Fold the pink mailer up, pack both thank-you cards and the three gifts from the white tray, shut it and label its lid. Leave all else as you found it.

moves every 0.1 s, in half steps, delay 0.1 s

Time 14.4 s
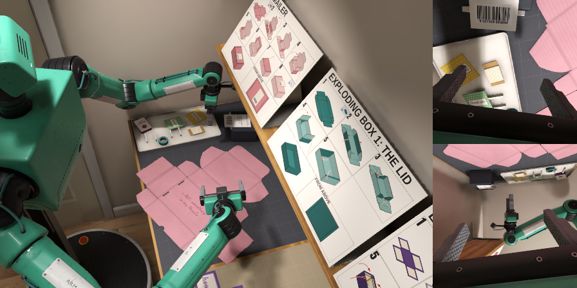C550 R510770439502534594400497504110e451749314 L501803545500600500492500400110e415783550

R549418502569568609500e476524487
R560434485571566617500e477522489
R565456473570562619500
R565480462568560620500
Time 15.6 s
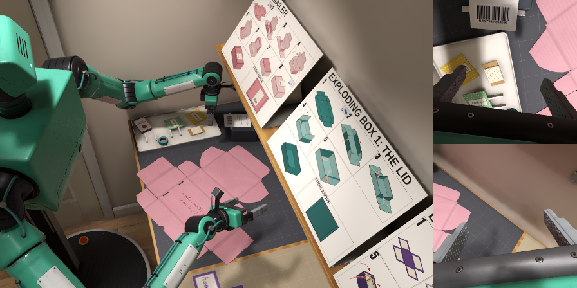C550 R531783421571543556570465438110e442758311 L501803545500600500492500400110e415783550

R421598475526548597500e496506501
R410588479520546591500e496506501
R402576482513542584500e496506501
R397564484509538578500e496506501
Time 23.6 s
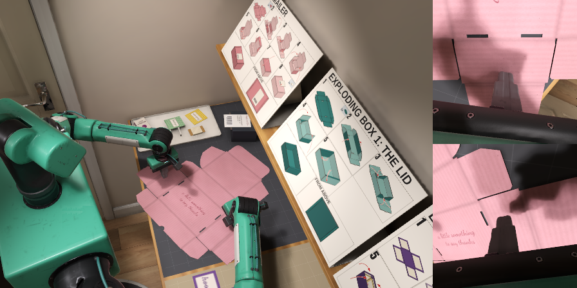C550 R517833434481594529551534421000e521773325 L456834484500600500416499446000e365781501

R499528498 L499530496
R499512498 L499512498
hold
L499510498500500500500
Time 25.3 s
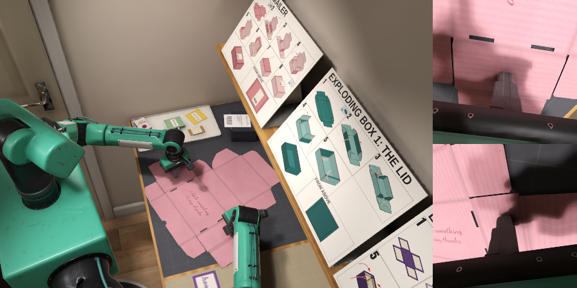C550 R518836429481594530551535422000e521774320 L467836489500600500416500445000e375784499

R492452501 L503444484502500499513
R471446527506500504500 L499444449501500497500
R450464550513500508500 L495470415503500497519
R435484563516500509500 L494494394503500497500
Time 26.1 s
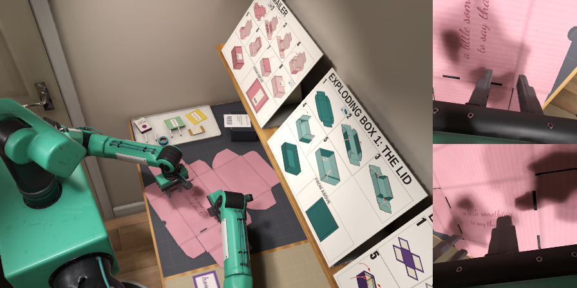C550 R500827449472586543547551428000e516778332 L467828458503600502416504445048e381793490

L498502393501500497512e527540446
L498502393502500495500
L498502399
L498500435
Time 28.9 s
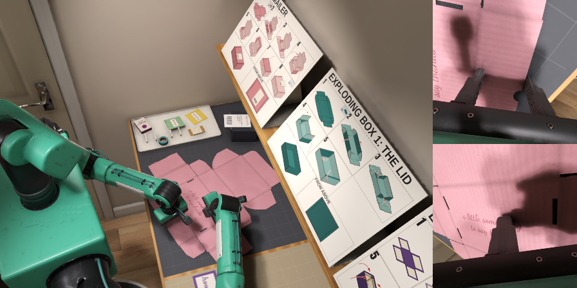C550 R497835452469584545548555431000e512782334 L469836434504600503418506444062e387802476

hold
L512494511
R495532493 L512492509
L512484509
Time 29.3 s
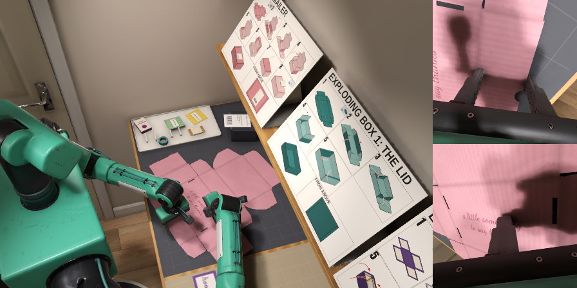C550 R498835452469584545548555431000e512781334 L469836435504600503417505444062e388802477

L512476511
L514472510
L515474512
L517474513
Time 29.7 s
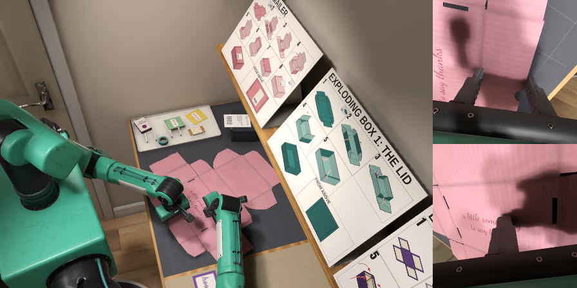C550 R498835452469584546548555431000e512781334 L470832435504600503417505444061e390801477

L517474513
L520476514
L515480512
L495492498
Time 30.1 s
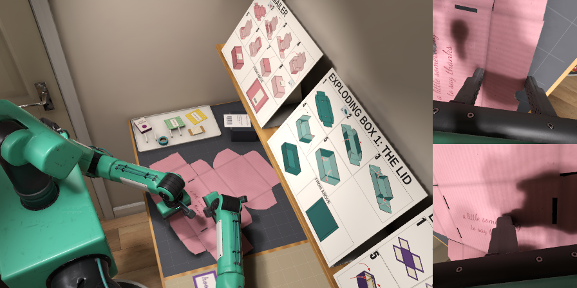C550 R498835452469584546548555431000e512781334 L471828436504600503417505444061e392801478

L472510482
L469538479
L481556490
L493542498
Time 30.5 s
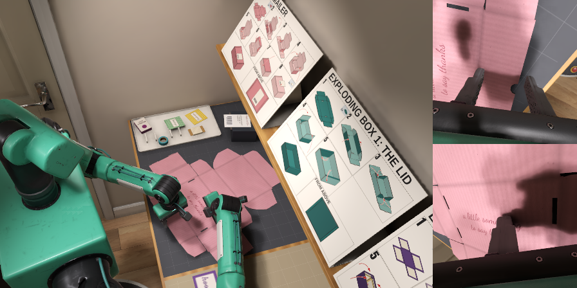C550 R498835452469584545548555431000e512782334 L467832433506600504418507444060e387802477

L497516499
hold
hold
hold
hold
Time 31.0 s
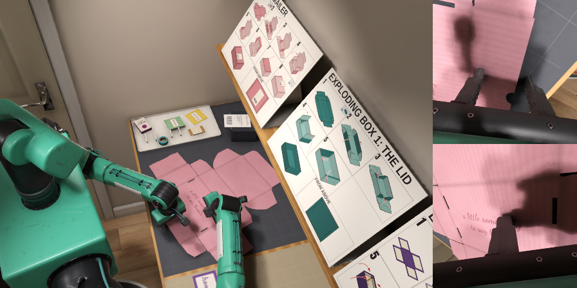C550 R498835452469584545548555431000e512781334 L467836433506600504418507444060e385802477

L503500501
hold
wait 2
L506500504
L512500509
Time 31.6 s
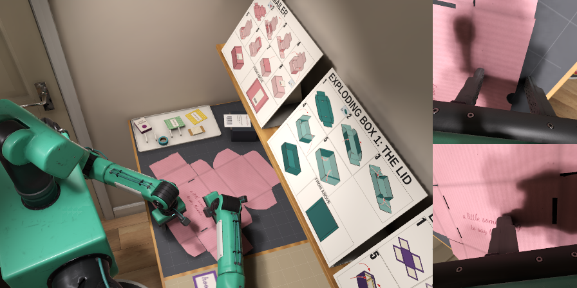C550 R498835452469584545548555431000e512781334 L467836433506600504418507444060e386802477

L517500511
L516498509
L513482508
L514464510501500497500
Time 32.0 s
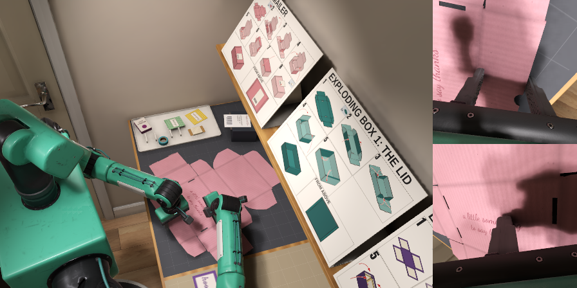C550 R498835452469584545548555431000e512781334 L470836435505600504418507444061e388801477

L519456512504500492500
L522458513507498489500
L525458517508498487500e515496505
L528460520508500487489e517496505
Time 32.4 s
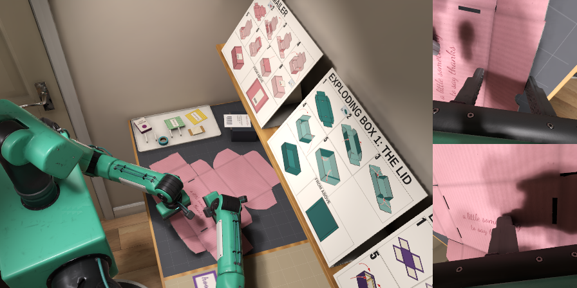C550 R498835452469584545548555431000e512781334 L472827437510599507418512444060e392800479

L534468524506500492500
L537480527
L528490520
hold
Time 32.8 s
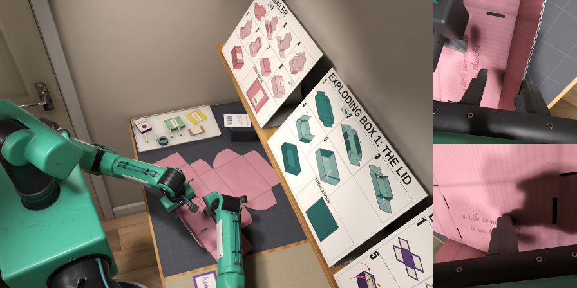C550 R498835452469584545548555431000e512782334 L479822441514599510419517444050e396799480

hold
hold
L500502530497500503490
L499504558494500506491
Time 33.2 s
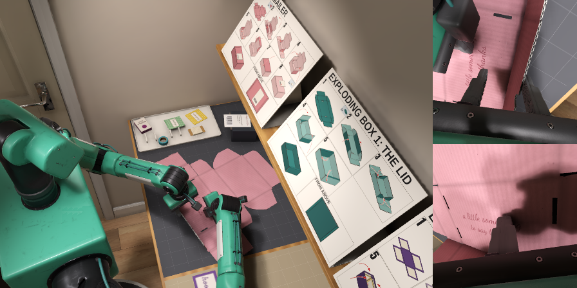C550 R498835452469584546548555431000e512782334 L479822443513599509418516445040e396799481

L501508574494498508500
L505510573494498508508
L514518569496500508500
L522526562498500505500
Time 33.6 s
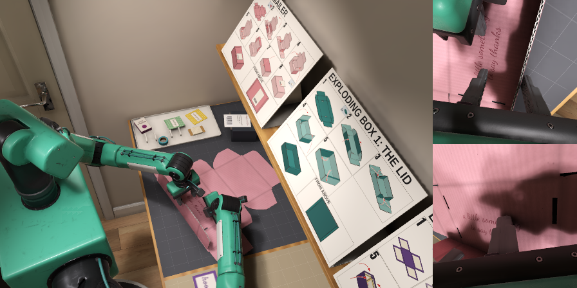C550 R498835452469584546548555431000e512782334 L480824456507600504418508444050e393795487

L526534550
L525538534
L515526518
L507518513504500499488
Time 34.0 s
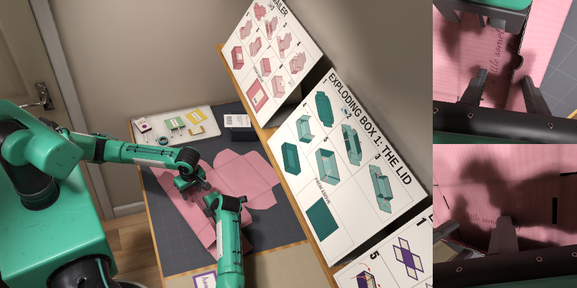C550 R498835452470584546548555432000e512782334 L484828462505600502418505443051e395794488

L493502505
L476486494505500496481
L464482481
L454484472503500497488
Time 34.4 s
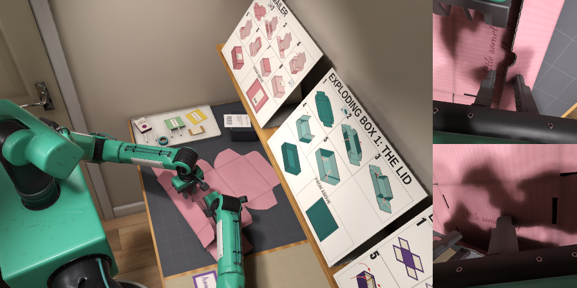C550 R498835452469584546548555431000e513782334 L480826460505600503418506444027e392794488

L453496470501500502500
L458508472498500505492
L466518476494500508500
L474530482494500508495e484502497
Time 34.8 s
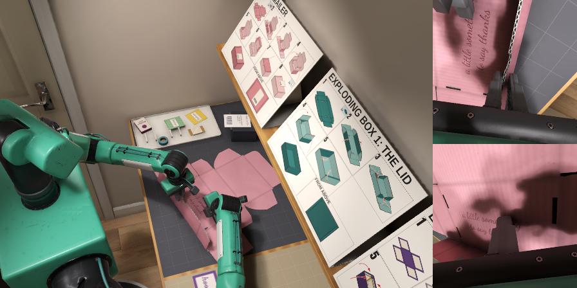C550 R498835452470584546548555431000e512782334 L471825454503600501417503444006e387795488

L486526490e491498503
L495522498499498503500
hold
hold
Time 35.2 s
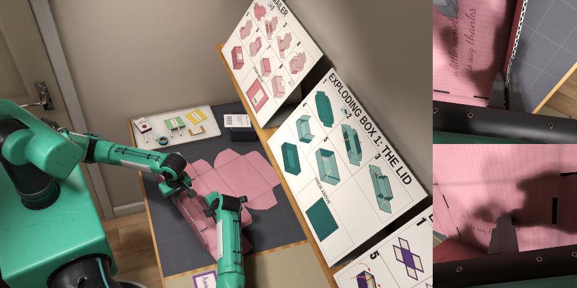C550 R498835452469584546548555431000e512781334 L470827453501600500417501444003e386794488

L497514499
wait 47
L497516499
L497518499
hold
hold
R499504496496502499500
R504480494493502498500
R509468465492502496500 L496516499501498502490
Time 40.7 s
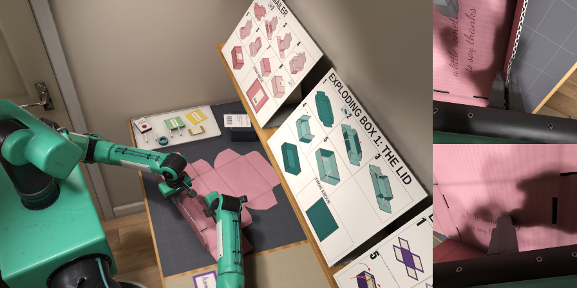C550 R498835452470584545547554431000e513781334 L470827453501600500417500444003e387794488

R514468431492502494500e527478446 L495514498
R516482403490502495500e528478422
R517492394489500493500
R518498390489500493500
